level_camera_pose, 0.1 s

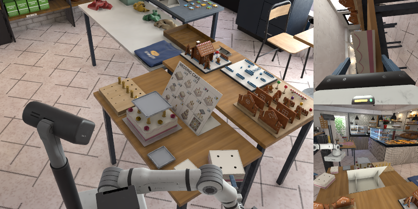R 383 1299 868, -4 2 100, -1 100 -2, 95. Base. Camera 1330, 0 66 75, 100 -1 0
R596825467496502600499600498095 B500500500

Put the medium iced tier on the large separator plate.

R596825470
